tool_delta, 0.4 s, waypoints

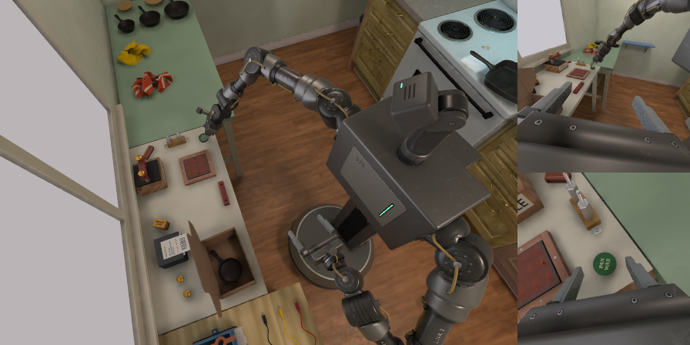R -337 1161 812, -57 82 1, 2 0 100, 76. L 122 902 236, -51 23 83, 86 13 49, 110. Base. Camera 1220, -4 90 44, 100 4 0

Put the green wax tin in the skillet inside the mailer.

R487499543500500500500 L500500500 B500500500
